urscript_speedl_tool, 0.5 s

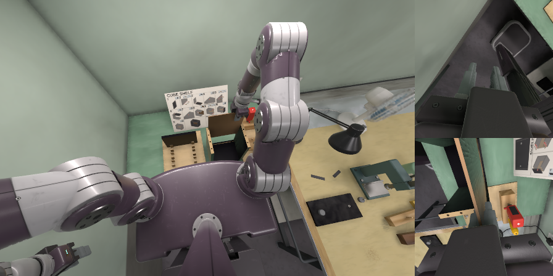R 157 698 439, -1 100 0, -18 0 98, 7. L -394 581 -136, -1 100 -1, 77 1 64, 30. Base. Camera 1846, 0 91 42, 100 0 0

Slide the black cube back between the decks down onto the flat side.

speedl(in_tool([-0.001, -0.001, 0.199, 0.00, 0.01, 0.01]), a=5) # right
rq_move(255) # right
speedl(in_tool([0.000, 0.001, 0.000, 0.00, 0.00, 0.00]), a=5) # left
rq_move(175) # left
set_base([0.000, 0.000, 0.000])
